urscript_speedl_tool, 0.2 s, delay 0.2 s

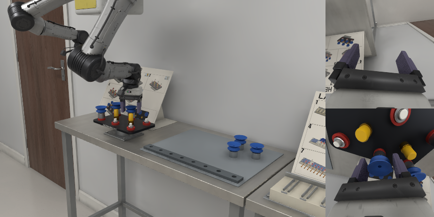R -139 385 1401, 0 100 0, -99 0 15, 61. L -437 258 1745, 0 100 0, -50 0 86, 94. Base. Camera 489, 0 26 97, 100 -1 0

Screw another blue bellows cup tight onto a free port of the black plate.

speedl(in_tool([0.003, 0.001, 0.002, 0.00, 0.00, -2.19]), a=5) # right
rq_move(89) # right
speedl(in_tool([0.000, 0.000, 0.000, 0.00, 0.00, 0.00]), a=5) # left
rq_move(0) # left
set_base([0.000, 0.000, 0.00])
